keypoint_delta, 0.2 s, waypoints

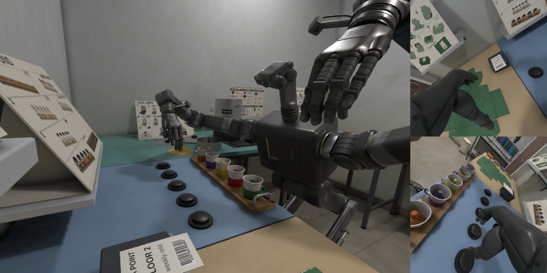R -121 215 798, 1 100 -3, 42 -3 -91, 64, tips 15 7 124, 24 86 126, 7 86 125, -10 40 66, -21 39 60. L 201 24 314, 0 100 0, 82 0 57, 96, tips 15 12 123, 21 -106 124, 4 -106 125, -13 -107 122, -28 -104 102. Base. Camera 327, 1 21 98, 100 -3 0

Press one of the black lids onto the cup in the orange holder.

R440550529506502490504495489t500500501i500500500m500500500r500500500l500500500 L499500500502499500502500500 B500500500
